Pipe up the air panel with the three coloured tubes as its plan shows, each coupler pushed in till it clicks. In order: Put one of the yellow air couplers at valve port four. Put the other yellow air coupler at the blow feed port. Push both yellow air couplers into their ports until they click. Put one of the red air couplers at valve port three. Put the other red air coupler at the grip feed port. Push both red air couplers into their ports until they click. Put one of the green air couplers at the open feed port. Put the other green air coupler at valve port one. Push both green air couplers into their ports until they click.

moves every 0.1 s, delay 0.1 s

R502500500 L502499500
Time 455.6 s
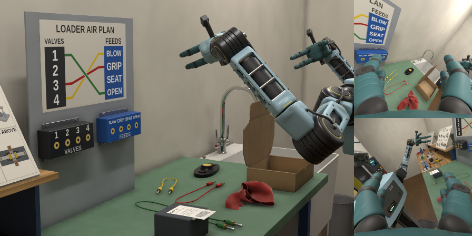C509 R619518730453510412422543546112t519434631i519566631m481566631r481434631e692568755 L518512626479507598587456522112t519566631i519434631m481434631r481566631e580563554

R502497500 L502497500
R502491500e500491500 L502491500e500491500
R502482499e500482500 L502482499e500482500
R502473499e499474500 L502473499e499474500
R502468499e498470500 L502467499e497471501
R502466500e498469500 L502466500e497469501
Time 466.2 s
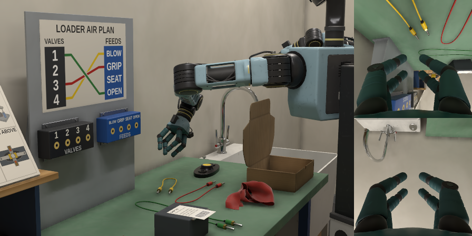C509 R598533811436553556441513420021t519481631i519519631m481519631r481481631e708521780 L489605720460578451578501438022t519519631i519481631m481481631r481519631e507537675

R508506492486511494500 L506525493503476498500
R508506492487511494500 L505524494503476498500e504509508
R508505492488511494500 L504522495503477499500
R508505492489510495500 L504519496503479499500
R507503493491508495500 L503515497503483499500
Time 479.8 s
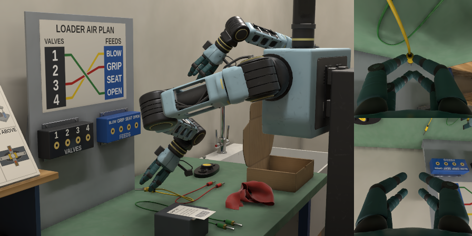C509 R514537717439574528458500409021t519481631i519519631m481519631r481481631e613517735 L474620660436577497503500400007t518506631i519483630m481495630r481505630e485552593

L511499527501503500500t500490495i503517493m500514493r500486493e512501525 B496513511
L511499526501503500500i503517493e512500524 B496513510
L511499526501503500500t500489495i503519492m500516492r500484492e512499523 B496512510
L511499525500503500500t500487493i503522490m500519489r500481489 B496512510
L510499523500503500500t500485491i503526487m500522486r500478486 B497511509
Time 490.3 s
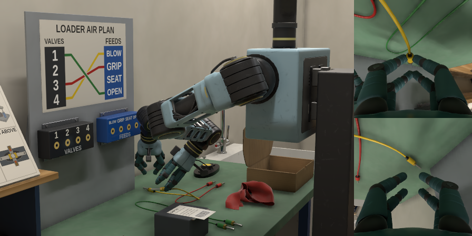C509 R474617709499587548400500498021t519481631i519519631m481519631r481481631e545544701 L486619661436577499502500400007t518506630i519483630m481495630r481505630e490558595

R525448482e515476519 Li504517493
R529447480498500499500e516476518 Li504517493
R532448478e516476516 Li504517493
R534450477498500499500e517479515 Li504517493
R535452476498501499500e515480512 Li504517493
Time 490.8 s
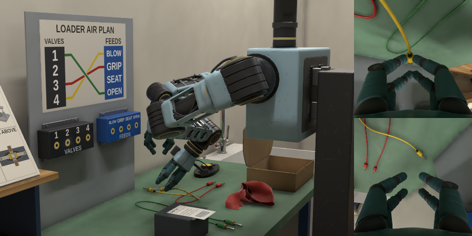C509 R483597702498589546400499498022t519481631i519519631m481519631r481481631e552535710 L486619661436577499502500400007t518506630i519483630m481495630r481505630e490557595

R537453476498501498500e515480511 Li504517493
R538454476498501498500e514471508 Li504517493
R540456475e514462506 Li504517493
R542459475498500499500e518452504 Li504517493
R544462475e520452502 Li504517493
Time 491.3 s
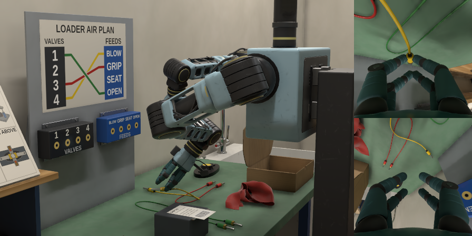C509 R498578693498590544400499498022t519481631i519519631m481519631r481481631e559524715 L487620661436577498502500400007t518506630i519483630m481495630r481505630e490557595

R545472479498501498500e521465503 Li504517493
R543483483e520476503 Li504517493
R532499492e516485503 Li504517493
R520509498e511494503 Li504517493
R509510501e505499502 Li504517493
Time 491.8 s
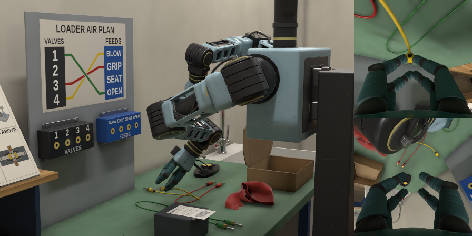C509 R514567685498591542400499498022t519481631i519519631m481519631r481481631e568510716 L487619661436577499502500400007t518506630i519483630m481495630r481505630e490557595

Li504517493
R501502499 Li504517493
Li504517493
Li504517493
Li504517493
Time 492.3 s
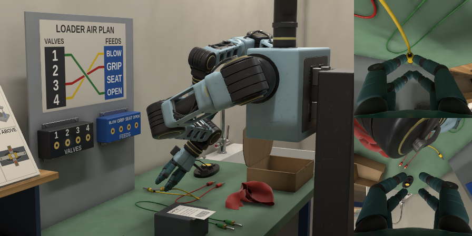C509 R517570686500591542400500498022t519481631i519519631m481519631r481481631e569510717 L486619661436577499502500400007t518506630i519483630m481495630r481505630e490557595

Li504517493
Li504517493 B500499501
Li504517493 B500498503
L500499498500501500500i504517493 B499496504
Li504517493 B499495505
L499499498500502500500i504517493 B499494506
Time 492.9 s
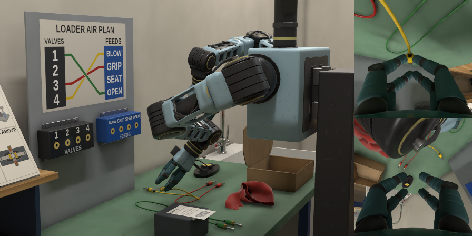C509 R516570686499591542400500498022t519481631i519519631m481519631r481481631e569510717 L486619661436577498503500400007t518506630i519483630m481495630r481505630e491557595

L499500498500502500500i504517493 B499493507
L498500498500502500500i504517493 B498492509
L498500498500502500500i504517493 B498491510
L498499497500503500500i504517493 B498490510
L498499497500503500500i504517493 B498489511
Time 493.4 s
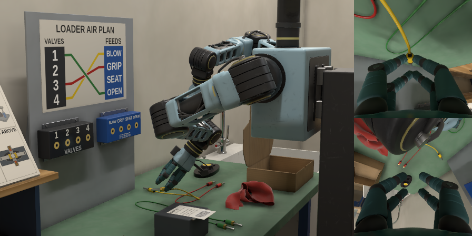C509 R516570687498591542400500494022t519481631i519519631m481519631r481481631e568510720 L486620661436577498503500400007t518506630i519483630m481495630r481505630e493557594

L498499497500503500500i505517493 B498488513
L498499497500503500500i505517493 B498488514
L498499497500504500500i505517493 B498487514
L497500497500504500500i505517493 B497486515
L498500497500504500500i505517493 B497485516
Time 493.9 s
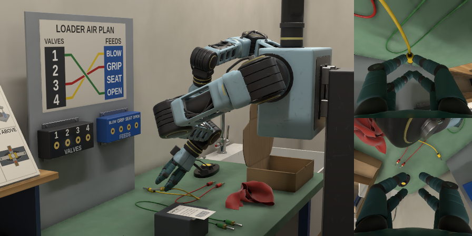C509 R516570689496591542401500489022t519481631i519519631m481519631r481481631e566510725 L486619661436577498503500400007t518506630i519483630m481495630r481505630e495557593

L498499497500504501500i505517493 B497485516
L498499497501504501500i505517493 B498484516
L497499496501504500500i505517493 B498484517
L496500496500505500500i505517493 B497484518
L496500496500505500500i505517493 B497483518
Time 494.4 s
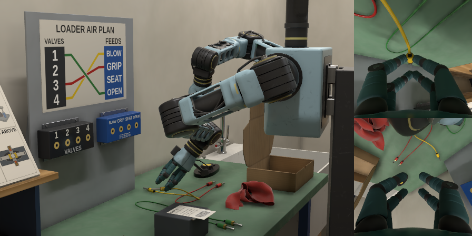C509 R515570692493591541401500483022t519481631i519519631m481519631r481481631e563510730 L486619661436577498503500400007t518506630i519483630m481495630r481505630e499556592

L497499496500505500500i505517493 B497483518
L498499497500504500500i505517493 B497483518
L498499497500505500500i505517493 B497483518
L497500496500505500500i505517493 B497483517
L496500496500504500500i505517493 B497484517
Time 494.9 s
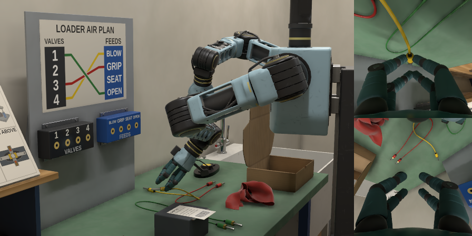C509 R515570695490591541403500476022t519481631i519519631m481519631r481481631e560510736 L487619661436577498503500400007t518506630i519483630m481495630r481505630e503555591

L497500497500504500500i505517493 B497484517
L497499496500504500500i505517493 B497484517
L497499496500504500500i505517493 B497484517
L497499497500504500500i505517493 B498485516
L498499497500504500500i505517493 B498486515
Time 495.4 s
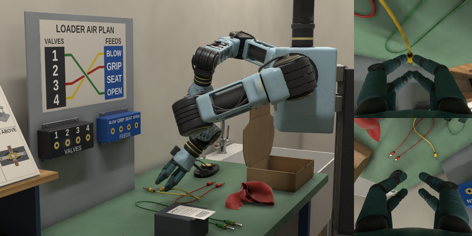C509 R514570697488591540405500470022t519481631i519519631m481519631r481481631e556510742 L486619661436577498504500400007t518506630i519483630m481495630r481505630e508554590

L498500497500504500500i505517493 B497486515
L498500496500504500500i505517493 B497487514
R502499498 L499499497500504500500i505517493 B498488513
L499499497500504500500i505517493 B498489512
L498499497i505517493 B498489512
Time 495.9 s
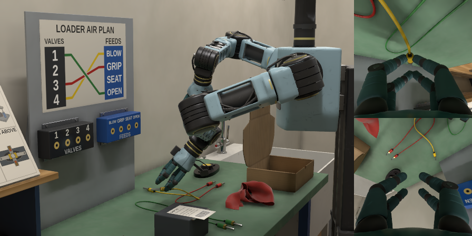C509 R513570700486591539406500465022t519481631i519519631m481519631r481481631e553510746 L486619661436577498503500400007t518506630i519483630m481495630r481505630e512553590

L498500497501503500500i505517493e497495497 B498490510
Li505517493e498496497 B499491509
L499499498500502500500i505517493 B499493508
L499499498500502500500i505517493 B499494507
Li505517493 B499495506
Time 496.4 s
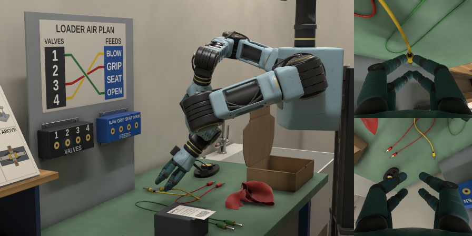C509 R512570701484591539408500462022t519481631i519519631m481519631r481481631e550510749 L486619661436577498503500400007t518506630i519483630m481495630r481505630e515552590

Li505517493 B499496505
L500499498500501500500i505517493 B499497503
Li505517493 B500498502
Li505517493
L501500499i505517493
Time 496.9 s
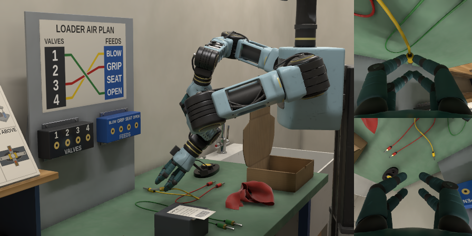C509 R512570701484591539408500461022t519481631i519519631m481519631r481481631e549510750 L486619660436577498503500400007t518506630i519483630m481495630r481505630e516551589

Li505517493
Li505517493
Li505517493
Li505517493
Li505517493
Li505517493
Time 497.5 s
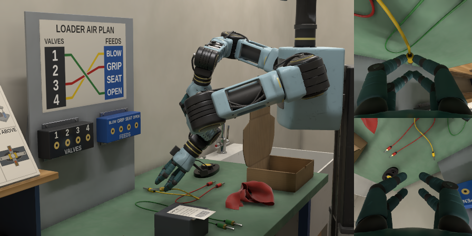C509 R512570701484591539408500461022t519481631i519519631m481519631r481481631e549510750 L486619660436577498503500400007t518506630i519483630m481495630r481505630e516552589

Li505517493
Li505517493
Li506517493
Li506517493
Li506517493
R502500501 Li506517493
R506500511501499500500 Lt499490495i506517493
R509502523501497501500 Li506517493
R504510534502494501500 Lt500490495i506517493
R494520538503492502500 Li506517493
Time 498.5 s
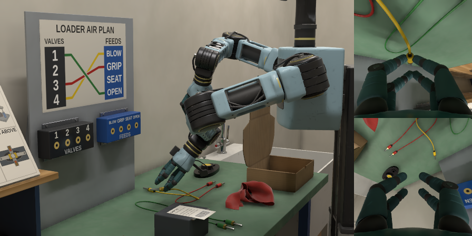C509 R513571704483591539409500460022t519481631i519519631m481519631r481481631e552511753 L486620660436577498503500400007t517506630i519483630m481495630r481505630e516552589

R477531527504491502500 Li506517493
R463537512504490502500 Li506517493
R454541498505488503500e476512485 Li505517493
R452544490505487503500e469512477 Li505517493
R454546486504487504500 Li505517493
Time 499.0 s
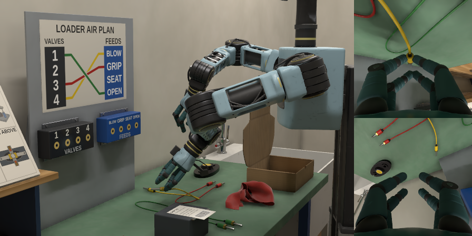C509 R504583714476588540414501448022t519481631i519519631m481519631r481481631e554517756 L486619661436577498503500400007t518506630i519483630m481495630r481505630e516552589

R457548486503488504500 Li505517493
R461550487503488504500 Li505517493
R464553489503489504500 Li505517493
R470553491502490504500e479524477 Li505517493
R476551494501492503500 Li505517493
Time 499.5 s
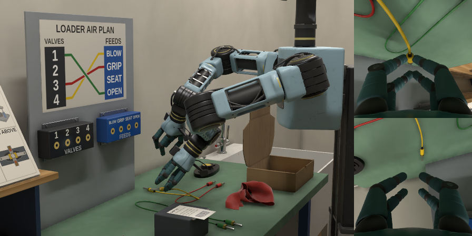C509 R485603710467585541424501435022t519481631i519519631m481519631r481481631e542525746 L486619660436577498503500400007t518506630i519483630m481495630r481505630e516551589

R484543497501494503500 Li505517493
R491533500 Li505517493
R496521500 Li505517493
Li505517493
Li505517493
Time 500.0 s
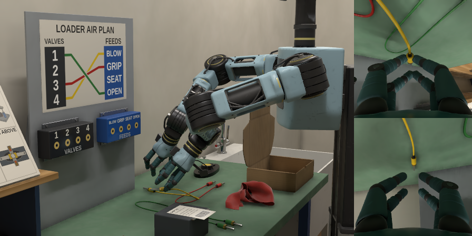C509 R478620709462583540429501430022t519481631i519519631m481519631r481481631e537533740 L486619660436577498503500400007t518506630i519483630m481495630r481505630e516552589

Li505517493
Li505517493
Li505517493
R500502500 Li505517493
R499507501 Li505517493
R497513503501499502500 Li505517493
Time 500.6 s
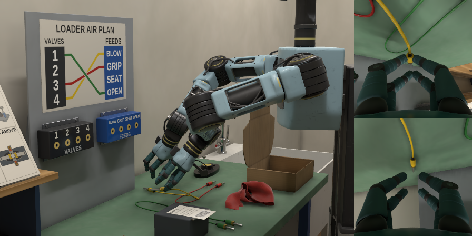C509 R477621709461583540429500430022t519481631i519519631m481519631r481481631e537534740 L486619660436577498503500400007t518506630i519483630m481495630r481505630e516552589

R496519505502499503500 Li505517493
R495523505503498504500 Li505517493
R495525505504498504500 Li505517493
R495525504504498504500 Li505517493
R497524503 Li505517493
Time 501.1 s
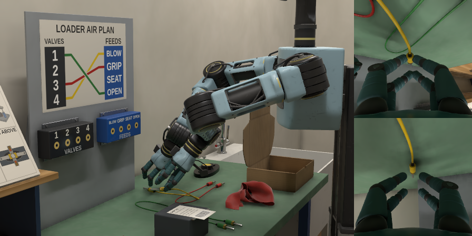C509 R475630712457580542430500428022t519481631i519519631m481519631r481481631e536539737 L486619660436577498503500400007t518506630i519483630m481495630r481505630e516552589

R498521502t500505500i500495500m500495500r500505500 Li505517493
R499517501e498509492 Li505517493
R500512501t500506500i500495500m500495500r500505500 Li505517493
Rt500505500i500495500m500495500r500505500 Li505517493
Rt501506500m500495500r500505500 Li505517493
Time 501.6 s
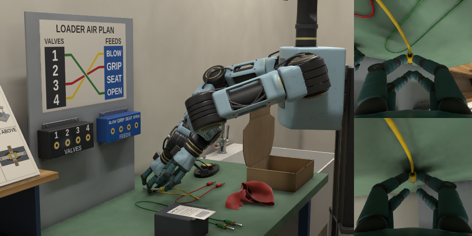C509 R474635712455578543431499428014t518486631i519516631m481514631r481486631e535543734 L487619660436577498503500400007t518506630i519483630m481495630r481505630e516551589

Rt501506500m500495500r500505500 Li505517493
Rt501501500i500500501m500495500r500505500 Li505517493
Rm500495500r500505500 Li505517493
Rt501503499i500499500m500499500r500501500 Li505517493
Rt501512495i500485494m500487493r500513493 Li505517493
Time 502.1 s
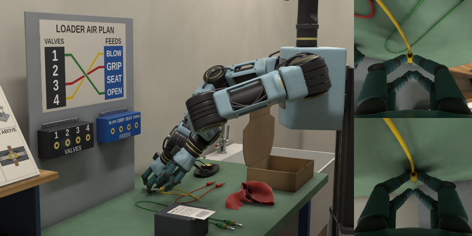C509 R474635712455578543431499428011t517488631i519515631m481507631r481493631e535543734 L486619660436577498503500400007t518506630i519483630m481495630r481505630e516552589

Rt501521490i500472486m500475484r500525484 Li505517493
Rt501525486i500464478m500468476r500532476 Li505517493
Ri500465479 Li505517493
Li505517493
R503508501 Li505517493
R502502500500500499500 Li505517493
R503496498500500500500 L499498500i505517493
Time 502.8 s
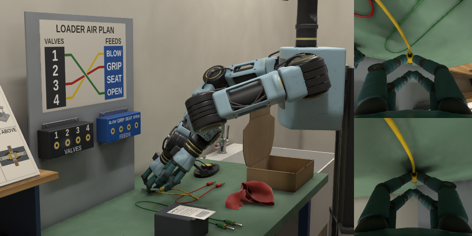C509 R473635712454578542431498428006t518491630i519514630m481505630r481495630e535543734 L486619660436577498503500400007t518506630i519483630m481495630r481505630e516552589

R511492492 L498489497500502500500i505516493
R522487485 L495477492500504500500i505517493
R534478476500499500500t501520489i500469482m500472481r500528481 L490465484500508500500i505517493
R542470468500497500500t500522488i500467480m500471479r500529479e499485503 L483457476500511500500t500489494i505518492m500516491r500484491
R542463462501496500500t500523487i500466479m500470478r500530478 L477455471500514500500t500486493i505522490m500519489r500481489
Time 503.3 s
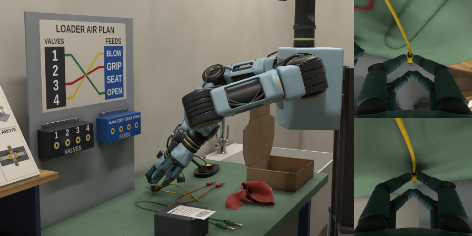C509 R479632708454579541431498428006t518491630i519514630m481505630r481495630e536541736 L484614658436577501499500400007t518506630i519483630m481495630r481505630e515548585

R538459458501495500500 L472455469500515500500t500484492i504525488m500522486r500478486
R529455455501494499500 L468457469500516500500t500482490i504529485m500525483r500475483
R521452454501494499500 L465458469500517501500t500481488i504532482m500528480r500472480e509469454
R511450453501493499500 L463459470500517501500t500479486i504535479m500531477r500469477
R502449453501493500500e487478476 L462461472500517501500t501481489i504532482m500528481r500472481
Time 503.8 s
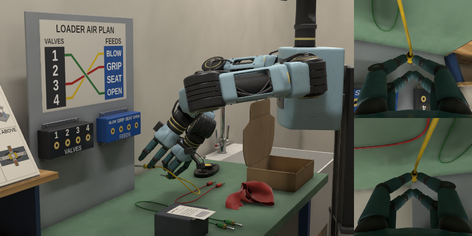C509 R492615691451579538437498423006t518492630i519514630m481505630r481495630e534534735 L472596647438577514477500403006t517505630i519483630m481495630r481505630e515535565

R491448455501493500500e488476474 L458463475500516500500t501484491i504529485m500525484r500475484e508485478
R482449457501493500500e490476473 L455466479500515500500t501485492i504527486m500523485r500477485e508484481
R472451461500494500500t500520489i501468482m500472481r500528481 L453471487501512500500t500491496i504519492m500515492r500485492e504487493
R465453465500494500500t500515493i501476488m500480488r500520488 L455476494501510501500t500492496i504517493m500513493r500487493
R457456472500494500500t500510496i501483493m500487493r500513493 L462484502t500490495i504519492m500515492r500485492
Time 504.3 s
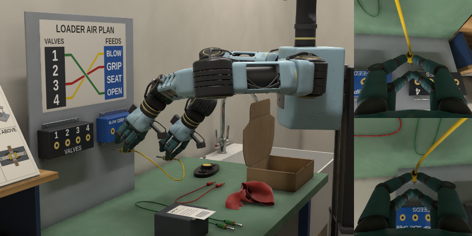C509 R488595673448578534444500417006t518492630i519514630m481505630r481495630e530525724 L455582637443577528456500410006t518505630i519483630m481495630r481505630e519527554

R451460479500494500500i501483493 L472490506500503501500t500487493i504522490m500519489r500481489
R449468488500495501500t500513494i501479490m500483490r500517490e497489482 L484495506t500484491i504525487m500522486r500478486
R450475497500496501500t500516493i501475488m500479488r500521488e498491486 Lt500482490i504529485m500525483r500475483
R457483504t500518491i501472485m500476485r500524485 Lt500488494i504521491m500518490r500482490
R467490508t500520489i501469482m500473482r500527482 Lt500491496i504516493m500513493r500487493
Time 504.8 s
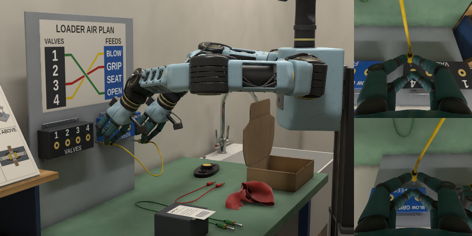C509 R468580664447579531450500413007t518491630i519514631m481505630r481495630e528519716 L443577639444577531452500412006t517505630i519483630m481495629r481505629e517525558

R480495508t500521487i501466479m500471479r500529479 Li504516493
Rt500522486i501465477m500469477r500531477 Li504516493m500514493r500486493
Rt500520489i501468481m500472481r500528481 Li504516494
R500500502t500514493i501475487m500480488r500520488 Li504516494
Rt500509496i502482492m500487493r500513493 Li504517494
